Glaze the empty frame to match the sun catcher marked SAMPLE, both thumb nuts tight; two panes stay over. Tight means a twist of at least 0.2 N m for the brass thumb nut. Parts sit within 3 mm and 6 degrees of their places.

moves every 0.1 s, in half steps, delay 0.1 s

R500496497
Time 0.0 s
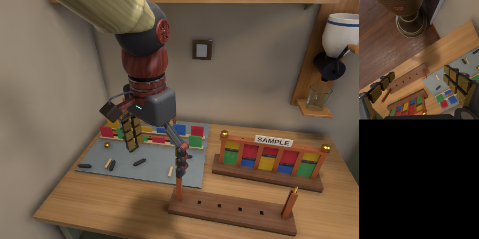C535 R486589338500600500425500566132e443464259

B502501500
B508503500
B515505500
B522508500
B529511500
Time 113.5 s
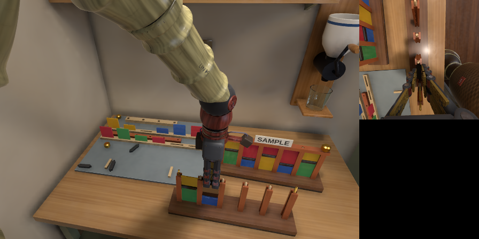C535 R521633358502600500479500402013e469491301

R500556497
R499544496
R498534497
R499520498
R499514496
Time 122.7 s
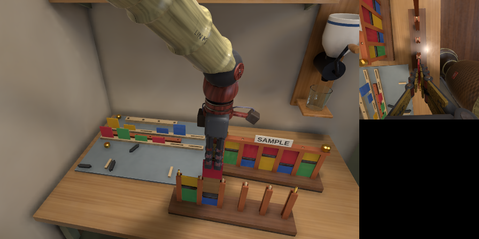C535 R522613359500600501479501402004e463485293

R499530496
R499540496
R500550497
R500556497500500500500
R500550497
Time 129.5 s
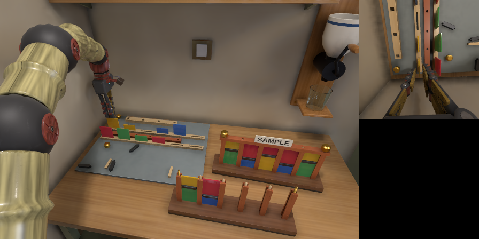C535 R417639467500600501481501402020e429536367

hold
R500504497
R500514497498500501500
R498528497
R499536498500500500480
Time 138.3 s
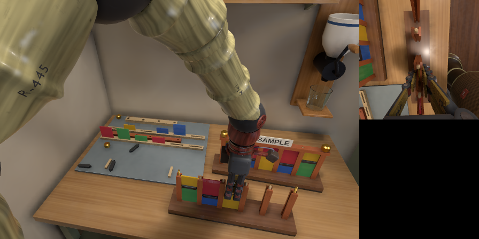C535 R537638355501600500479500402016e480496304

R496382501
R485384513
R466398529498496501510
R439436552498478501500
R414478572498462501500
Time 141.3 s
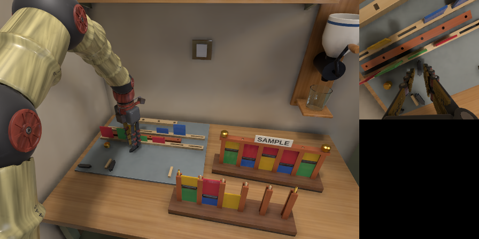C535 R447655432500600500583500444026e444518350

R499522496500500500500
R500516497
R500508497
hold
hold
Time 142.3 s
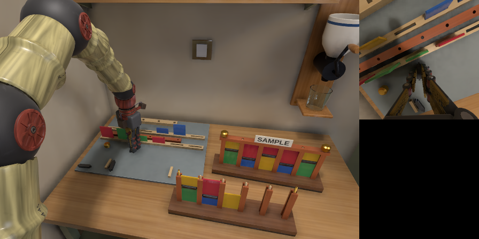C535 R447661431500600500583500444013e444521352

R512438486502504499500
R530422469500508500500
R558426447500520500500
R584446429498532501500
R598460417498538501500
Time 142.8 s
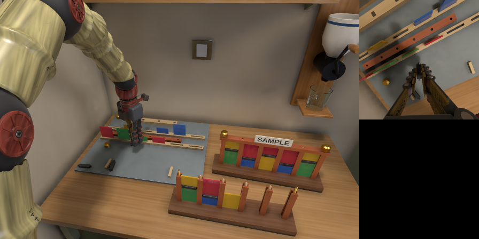C535 R453647426500600501579501438013e447511343

R601460417497538500500
R598460417497538500500
R597462415498538497500
R598462414498538497500
R598462414497538500500
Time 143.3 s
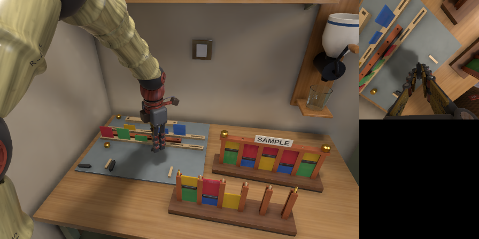C535 R479637405499600501553502415013e458499326

R600462416497536500500
R600462416497536500500
R600460416499538498500
R600460416498538497500
R598462414496538498500
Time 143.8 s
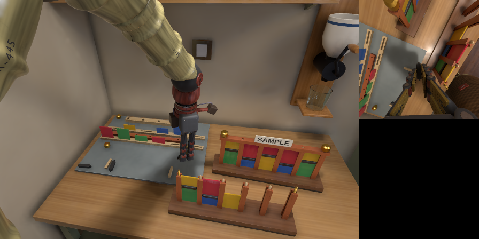C535 R505628383499600501522502402013e465492310

R600462416497536500500
R596464418499536498500
R593466423498534497500
R575482436498528497500
R556500454497520500500
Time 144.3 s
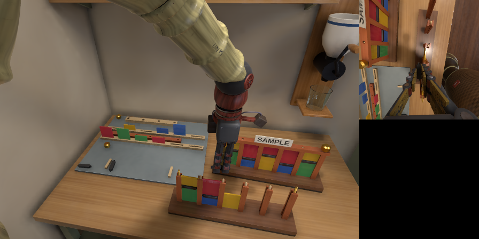C535 R530619361500600501489501401013e470489299

R529514475497512500500
R509518491499504498500
R499512498
hold
R499496498
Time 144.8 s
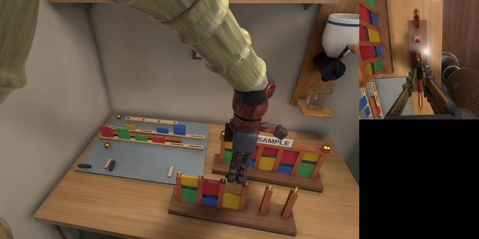C535 R538622355500600500479500402013e474490299

hold
hold
R499504498
R499510498500500497500
R499516498
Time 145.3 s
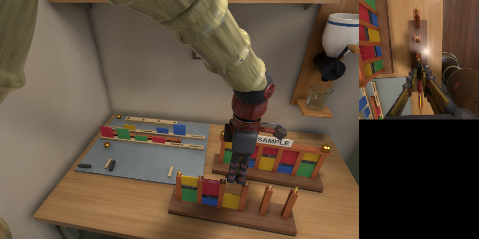C535 R538622355500600500479500402013e475490299

R499518498
R500522497
R500526497
R500536497
R499544498
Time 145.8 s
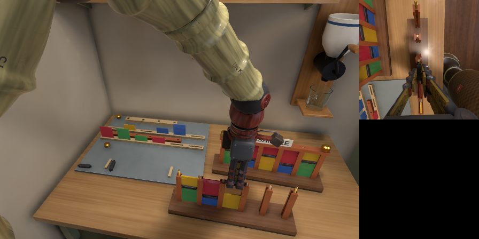C535 R538629355501600500479500402013e477492301

R498540497
R499528498
R499518496
R500512497
hold
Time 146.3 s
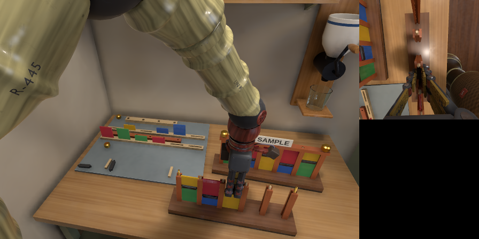C535 R538639355501600500479500402013e481496305

R499500498
hold
hold
R499498498500500500512
hold
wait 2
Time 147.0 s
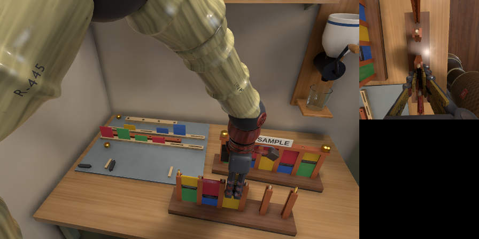C535 R538639355501600500479500402013e481497305

hold
hold
hold
hold
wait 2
R500484497
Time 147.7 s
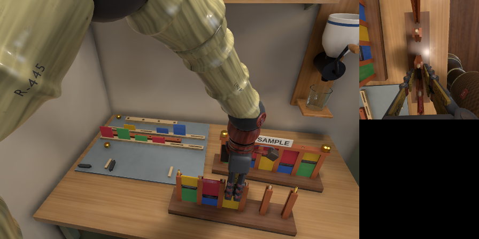C535 R538640355501600500479500402025e481497305

R500466497
R499438498
R498414497
R497394500
R495390506500500500495
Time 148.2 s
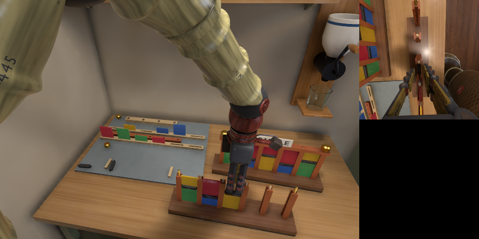C535 R538628355502600500479501402025e476492300

R477404530
R456428555498500501500
R437472581
R427510595
R424536597
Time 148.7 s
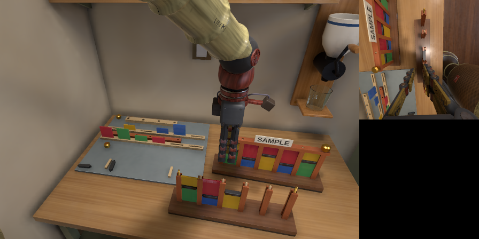C535 R529608366502600500479500402025e467487298

R424544594502498503500
R425548592
R427548590
R427550590
R425550592
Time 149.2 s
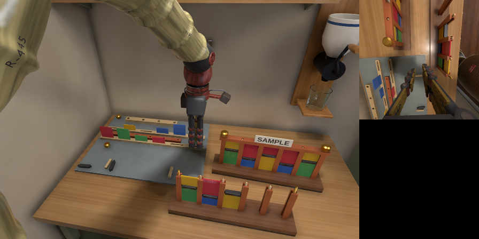C535 R510619391501600499480499402020e466493314

R426550593
R426550593504498502500
R427550590
R427550590
R428548589
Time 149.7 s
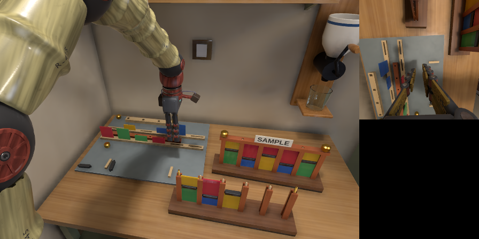C535 R491633416501600499481499402020e463504334

R432546584
R443540572
R456534553
R475526527
R491520509
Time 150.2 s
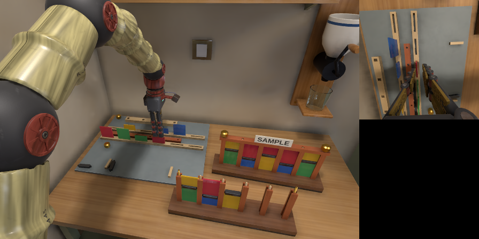C535 R475644437500600499481499402020e457517350

R499512498
hold
hold
hold
R499504498
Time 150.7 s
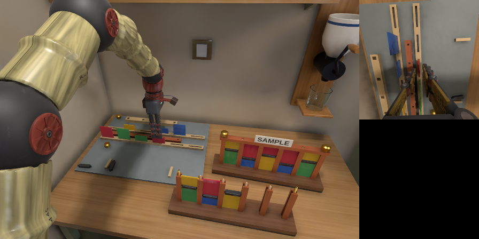C535 R474648438500600500481500402020e457519352

R500512497501498502500
R500526497
R502534499500500500480
R500532497
R500520497
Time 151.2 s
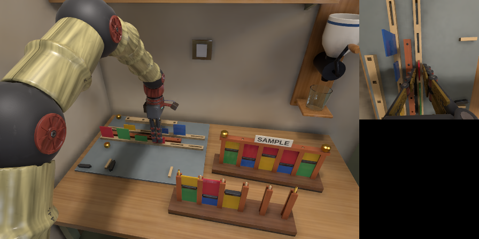C535 R474654439500600500481500402020e458522354

hold
R499498496
hold
hold
hold
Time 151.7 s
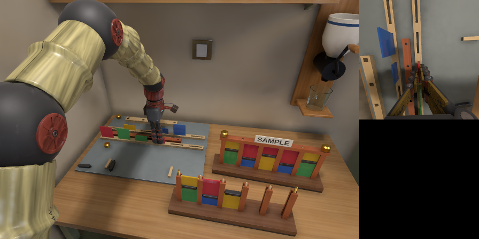C535 R474656438500600500481500402005e458524355

hold
R500482497
R500462497
R504428495
R510408486
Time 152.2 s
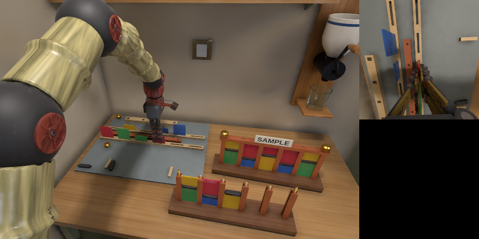C535 R474652439500600501481501402004e458522354

R529408458
R552424427
R573444405
R580460395
R581470392
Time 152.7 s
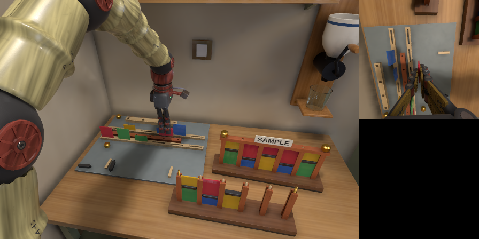C535 R486632423499600502481502402004e461507339

R581470392497502500500
R581470392
R581470389
R581470389
R582470391
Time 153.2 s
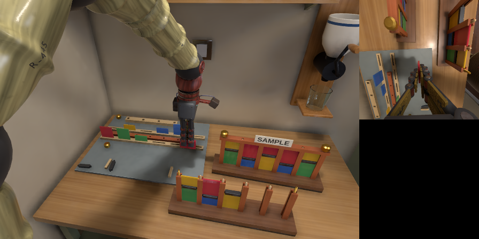C535 R507625395499600501480501402004e467496319

R582470391
R582470391498502497500
R581470392
R577472397
R565476411497500500500
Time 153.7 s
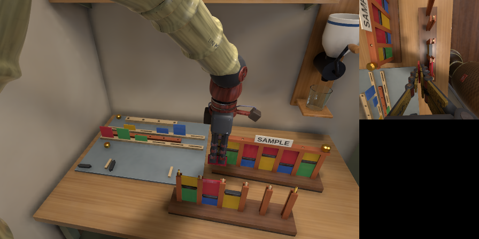C535 R528618367500600502479502402004e470490303

R553484429
R530500459
R511514485
R500514497
hold
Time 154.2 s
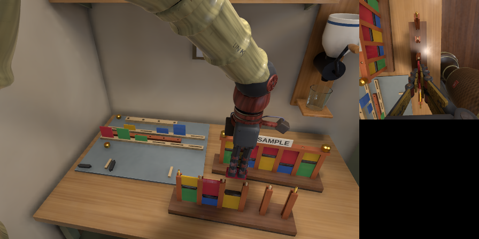C535 R538618355500600500479500402004e473489297

hold
R499496496
hold
R500506497
R500514497
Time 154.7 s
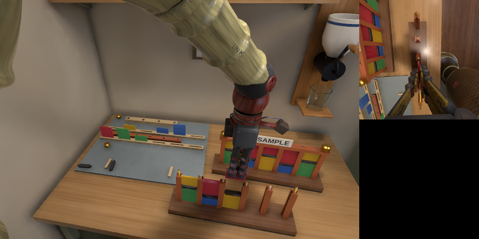C535 R538618355500600500479500402004e473489297

R499520498
R499522498501502502500
R499530498
R500536497500500500500
R500538497
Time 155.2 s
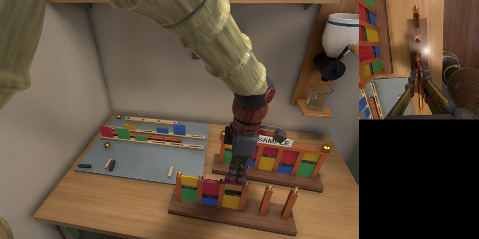C535 R538625355499600500479500402004e476491300

R499534498
R498526497
R498516497
hold
hold
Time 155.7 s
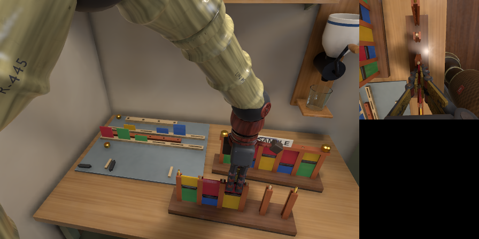C535 R538633355500600500479500402004e479494303

hold
R499500498500500500510
hold
hold
hold
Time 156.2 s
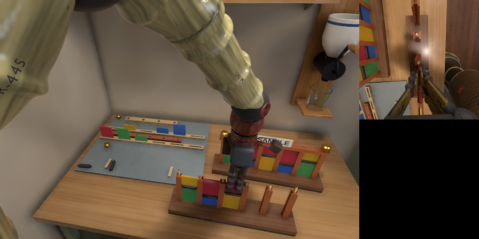C535 R538633355500600500479500402004e479494303

hold
hold
hold
hold
R500482497
R500462497
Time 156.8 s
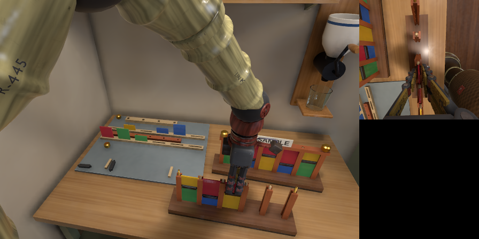C535 R538633355500600500479500402016e479494303

R499428498
R495406506500500500504
R478412535
R458440569
R441482597
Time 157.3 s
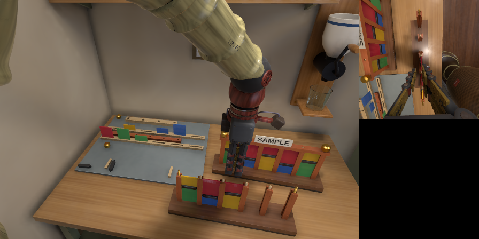C535 R535614359500600501479501402017e472489298

R434512612
R430534613501498502500
R429538611
R429540608
R430538610
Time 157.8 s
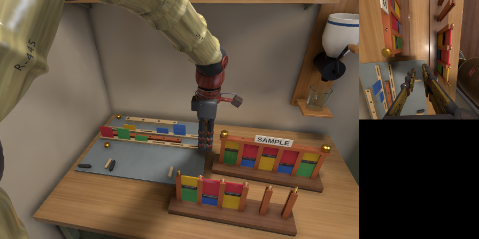C535 R517620389500600499480500402020e470493312

R432540611
R432540611
R432540611503498500500
R432540611
R432540611
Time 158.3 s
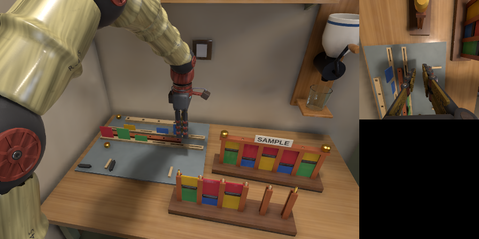C535 R499631419500600499480499402020e467504334

R430540610
R432538609
R436538604
R444532591503498500500
R456528570
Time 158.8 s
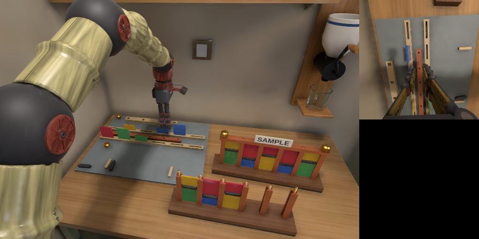C535 R482642448500600499481499402020e461522355

R474524540
R492522513
R500512497
hold
hold
